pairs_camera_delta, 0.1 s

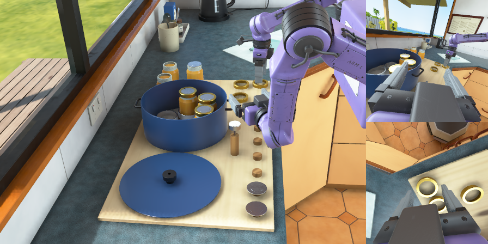R 307 -184 1752, 6 86 51, -33 50 -80, 72. L 195 -75 1328, -25 -48 84, 97 -18 18, 94. Base. Camera 817, -6 -86 -51

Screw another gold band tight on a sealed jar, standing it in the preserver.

R: position x=+1 y=+18 z=+11 | L: position x=+0 y=+0 z=+0 | base forward=+0 left=+0 turn_left=+0.0
